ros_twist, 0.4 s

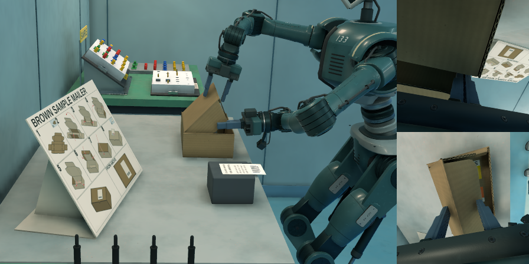R 503 -37 967, 27 -1 -96, -96 1 -27, 52. L 496 109 907, 100 -2 -9, 1 100 -1, 2. Base. Camera 709 1755 1398, -8 -95 -30, -100 7 4

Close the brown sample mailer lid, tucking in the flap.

right_twist: {linear: {x: 0.013, y: 0.000, z: -0.009}, angular: {x: 0.00, y: -0.50, z: 0.01}}
right_gripper: {position: 0.036}
left_twist: {linear: {x: 0.000, y: 0.000, z: 0.000}, angular: {x: 0.00, y: 0.00, z: 0.00}}
left_gripper: {position: 0.000}
cmd_vel: {linear: {x: 0.000, y: 0.000}, angular: {z: 0.000}}
